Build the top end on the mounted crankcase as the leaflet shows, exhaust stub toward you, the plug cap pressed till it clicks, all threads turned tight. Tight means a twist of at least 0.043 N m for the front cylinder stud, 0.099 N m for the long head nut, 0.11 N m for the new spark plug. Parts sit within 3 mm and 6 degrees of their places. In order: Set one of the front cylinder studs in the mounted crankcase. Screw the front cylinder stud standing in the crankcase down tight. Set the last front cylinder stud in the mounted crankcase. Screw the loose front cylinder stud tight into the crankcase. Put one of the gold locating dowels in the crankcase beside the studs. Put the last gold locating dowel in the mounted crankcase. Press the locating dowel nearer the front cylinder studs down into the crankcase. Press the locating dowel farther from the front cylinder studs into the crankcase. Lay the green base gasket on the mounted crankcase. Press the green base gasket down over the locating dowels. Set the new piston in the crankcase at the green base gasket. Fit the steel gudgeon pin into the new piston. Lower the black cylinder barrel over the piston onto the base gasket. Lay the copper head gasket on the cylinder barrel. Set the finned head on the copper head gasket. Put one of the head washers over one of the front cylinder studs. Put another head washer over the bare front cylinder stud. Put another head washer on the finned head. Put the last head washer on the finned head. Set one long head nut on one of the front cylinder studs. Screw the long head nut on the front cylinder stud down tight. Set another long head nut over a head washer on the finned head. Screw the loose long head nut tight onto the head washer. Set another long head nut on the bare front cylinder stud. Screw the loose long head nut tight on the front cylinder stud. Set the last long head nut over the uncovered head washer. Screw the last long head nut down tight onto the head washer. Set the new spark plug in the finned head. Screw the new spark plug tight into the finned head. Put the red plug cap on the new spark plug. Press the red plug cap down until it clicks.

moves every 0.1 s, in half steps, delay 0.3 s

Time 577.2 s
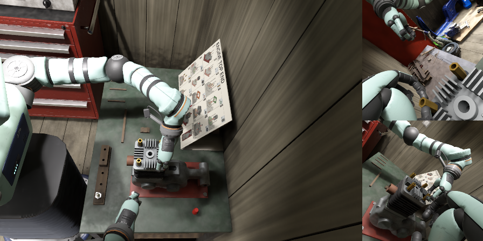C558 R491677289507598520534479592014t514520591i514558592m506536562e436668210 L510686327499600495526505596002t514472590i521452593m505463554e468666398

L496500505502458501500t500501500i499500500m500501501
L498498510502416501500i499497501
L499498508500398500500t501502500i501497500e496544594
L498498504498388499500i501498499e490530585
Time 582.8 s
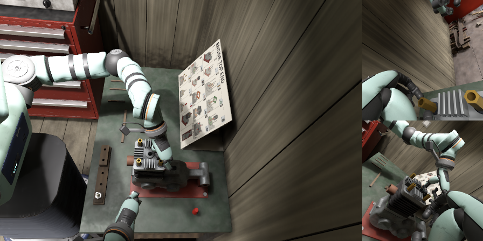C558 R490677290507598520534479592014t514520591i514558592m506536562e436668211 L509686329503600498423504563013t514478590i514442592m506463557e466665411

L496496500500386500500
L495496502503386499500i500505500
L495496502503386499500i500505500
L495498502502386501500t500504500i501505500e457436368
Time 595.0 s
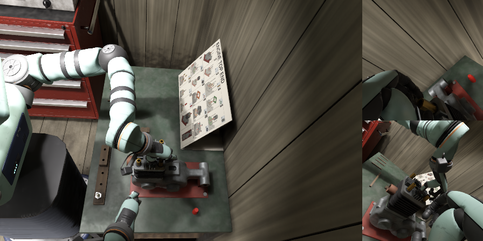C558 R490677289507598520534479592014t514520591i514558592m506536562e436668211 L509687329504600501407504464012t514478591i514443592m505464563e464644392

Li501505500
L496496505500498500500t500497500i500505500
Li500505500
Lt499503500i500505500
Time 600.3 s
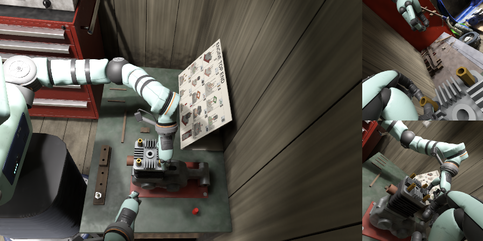C558 R490677290507598520534479592014t514520591i514558592m506536562e435668210 L510686328501600494481506598002t519471591i515450593m506463553e467673407

hold
hold
L497498501500500500500
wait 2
Lt498473476i508530469
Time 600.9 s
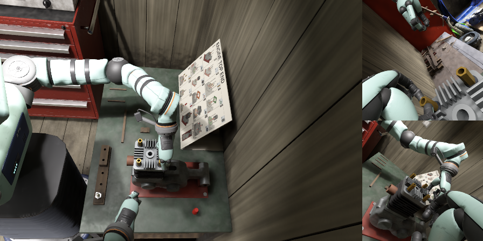C558 R490677290507598520534479592014t514520591i514558592m506536562e436668211 L510686328501600494480506598002t519471591i515450593m506463553e467673407

hold
Lt499483488i505521485
Lt503499499i501503499
Lt504501500i500499500
Lt504502500i500497500
L495496502t502502500i499497500
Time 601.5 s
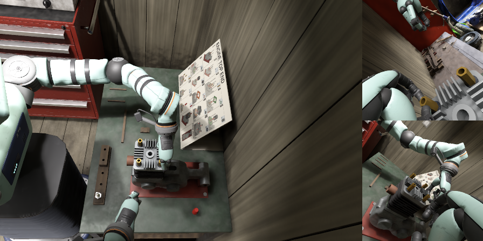C558 R490677289507598520534479592014t514520591i514558592m506536562e436668211 L511686328501600494480506598002t516471590i515451593m506463553e467673407

Lt501503500i499497500
Lt499508500i499493500m500501503
Lt497506500i499495499m500500505
Lt497503500m500500506
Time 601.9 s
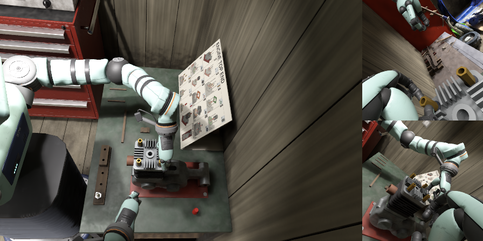C558 R490676290507598520534479592014t514520591i514558592m506536562e436668210 L510686328501600494480506598006t519474591i515447593m506463553e467673407

Lt497500500i500499499m500500505
L495484502500502500500m500500504
L491456501m500500503
L492448499501502498500t499500500
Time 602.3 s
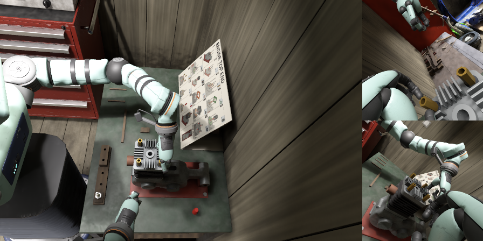C558 R490677289507598520534479592014t514520591i514558592m506536562e436668211 L510686328501600494480506598013t516479591i514442592m506463559e467673406

L496470500
L497490501500500500500m500500501
hold
hold
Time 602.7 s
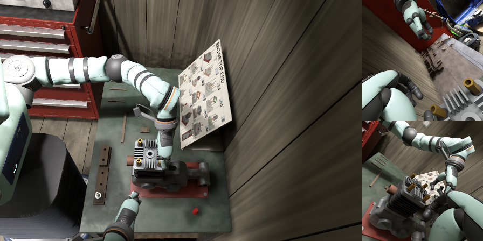C558 R490676289507598520534479592014t514520591i514558592m506536562e436668210 L509679328501600495482505598013t515479591i514442592m506463562e467668405

L497498503
hold
Lt500502503i500498504m499500503
Lt500509510i500488511m499497517
Lt500521514i501477513m499479536
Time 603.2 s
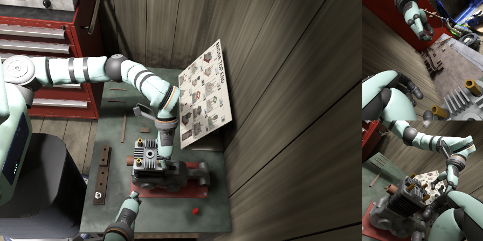C558 R490677289507598520534479592014t514520591i514558592m506536562e436668211 L509679328501600495482505598013t514479591i514442592m506463562e467668405

Lt501526510i505475509m500459539
Lt499523504i505481502m501455526
Lt498513499i505490499m502463509
Lt498507499
hold
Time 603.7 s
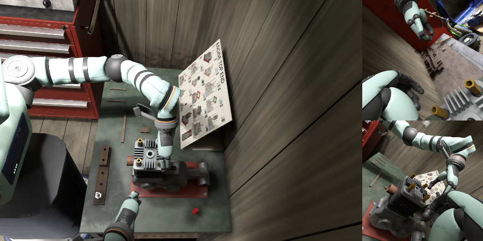C558 R490677289507598520534479592014t514520591i514558592m506536562e436668211 L510679328501600495482505598060t515501605i516417606m504438602e467668405

L495496502t500497501i501502501m500502500
L471486496500498500500t500491501i500509501m500510500
L439478489500494500500t500486501i500512501m500511500
L414478482502492501500t500487500i500512500m500511500
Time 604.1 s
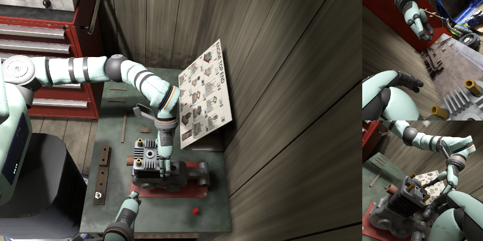C558 R490677289507598520534479592014t514520591i514558592m506536562e436668211 L509679328501600495482505598081t513510603i520411604m506411605e467668405

L400488479502490501500t500490500i500510500m500512500
L397510477502488501500t500489500i500511500m500512500
L400536479501488503500t500493500i500511500m500511500
L414560482501490503500t500495500i500504500m500505500
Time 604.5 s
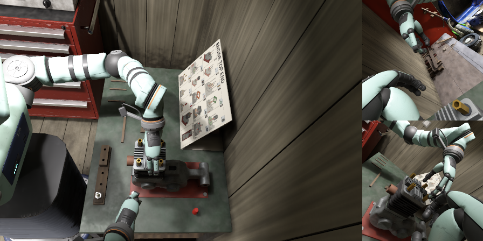C558 R490677290507598520534479592014t514520591i514558592m506536562e436668210 L496675325502600496477504597060t513496605i520424605m506424606e466665410

L428576484501490503500t500496500i500504500m500503500
L440588487501490503500e502550494
L448594490502492501500t500491499i500506499m500506499e502560494
L453596493502492501500t500499500i500501500m500501500e499562493
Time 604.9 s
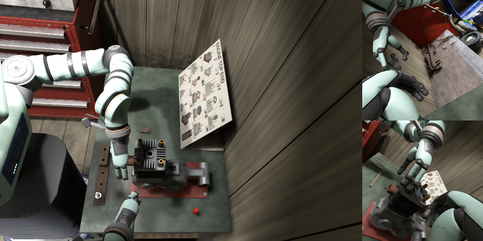C558 R490677289507598520534479592014t514520591i514558592m506536562e436668211 L476686320502600497468503595041t513488605i520434606m506435606e465667413

L454596491501492503500e496564489
L454594491502490501500t500502500e495566487
L456592492502492501500t500501500
L466576494502494501500
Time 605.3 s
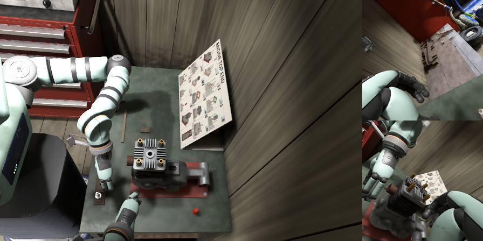C558 R490676289507598520534479592014t514520591i514558592m506536562e436668211 L465707317501600499461501592032t513483604i520438605m506438605e465680411

L474554495500494500500
L484528497
L493506501500500500500
hold
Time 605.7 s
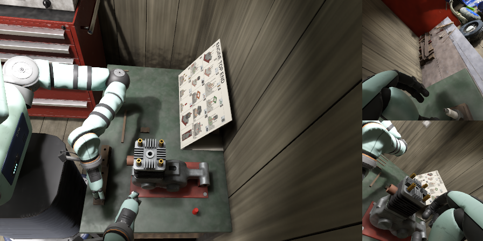C558 R490677289507598520534479592014t514520591i514558592m506536562e436668211 L457726315500600500456500590035t513485604i520436606m506437606e464693408

hold
hold
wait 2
L501498503
hold
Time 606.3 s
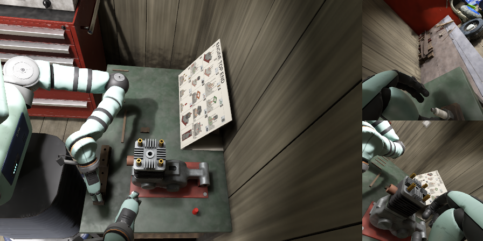C558 R490677289507598520534479592014t514520591i514558592m506536562e436668211 L455728315500600500455500590035t513485604i520436606m506437606e463694408

hold
hold
L497516501500496500500
L497538501500492500500
L499546502500490500500
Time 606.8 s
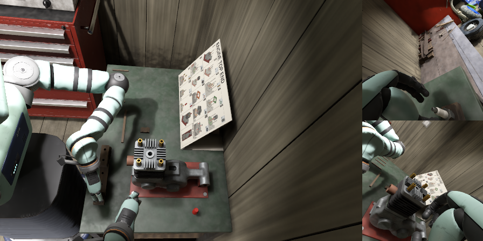C558 R490677289507598520534479592014t514520591i514558592m506536562e436668211 L456728315500600500455500590035t513485604i520436606m506437606e463694408

L499544502500490500500
L499536502
L497526501
L497512501
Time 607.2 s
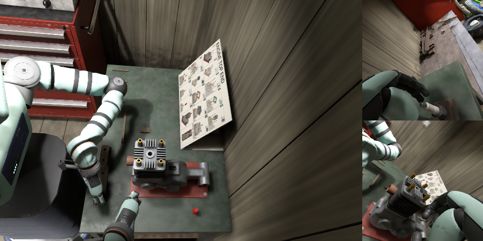C558 R490677289507598520534479592014t514520591i514558592m506536562e436668211 L456738315500600500449500586035t513485604i520436606m506437606e461701408

hold
hold
Lt500497500i500504500m500503500
Lt500495500i500506500m500506500
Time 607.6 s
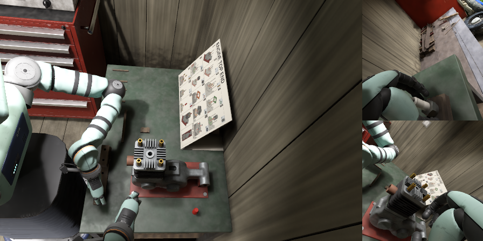C558 R490677289507598520534479592014t514520591i514558592m506536562e436668211 L456742315500600500449500586035t513485604i520437606m506437606e459704408

hold
Lt500495500i500506500m500506500
Lt500496500i500506500m500506500
Lt500496500i500506500m500506500
Lt500496500i500506500m500506500
Lt499500500m500506500
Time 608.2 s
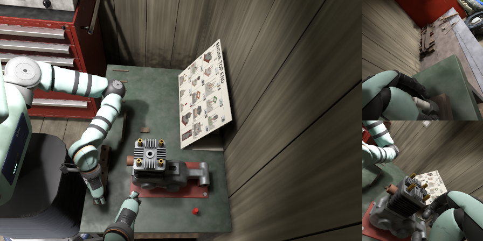C558 R490677289507598520534479592014t514520591i514558592m506536562e436668211 L456742315500600500449500586023t513479605i520443606m506443606e459704408

Lt500496499i500503499m500503499
Lt501488497i499506498m499505497
Lt502480493i498508496m499507495
Li498509497m499508496
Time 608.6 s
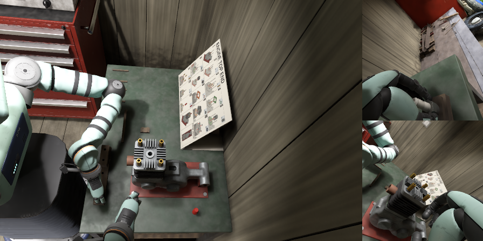C558 R490677289507598520534479592014t514520591i514558592m506536562e436668211 L456742315500600500449500586018t513478605i520448606m506448606e459704408

Lt502481494i498511496m500508497
Lt502485496m500507498
Lt501489497i499510497m500505498
Lt501488497m500505498
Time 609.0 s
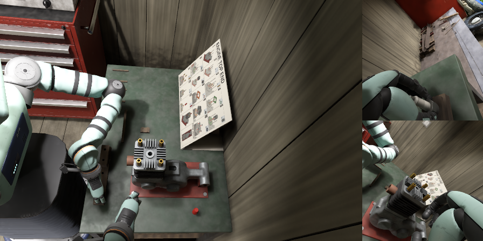C558 R490677290507598520534479592014t514520591i514558592m506536562e436668211 L456742315500600500449500586014t513475604i520447606m505450605e459704408

hold
L497492501t502487496
L499474502500498500500
L501454503
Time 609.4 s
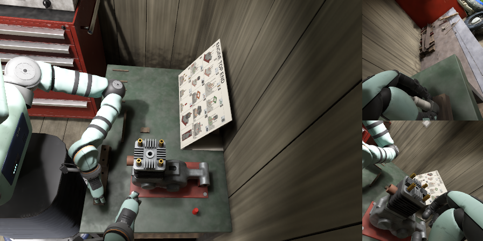C558 R490677289507598520534479592014t514520591i514558592m506536562e436668211 L456742315500600500449500586014t512476604i521448605m505450605e459704408

L505432504500496500500
L509414508500494500500
L515408511500494500500t503484495i497509497m500505498
L515406511500494500500t504483494i497510496m500506497
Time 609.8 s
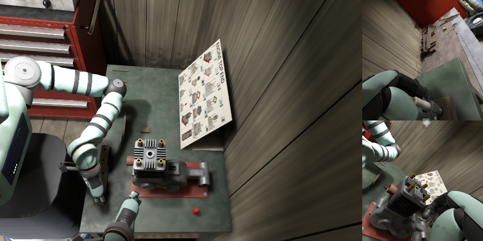C558 R490677289507598520534479592014t514520591i514558592m506536562e436668211 L457735315500600500448500585014t512476604i521449605m505450605e462697407

L515406511500494500500t504481494i497511496m499507497
L516406509500494500500e507432503
L516406509501494498500i498512496
L515406511500494500500
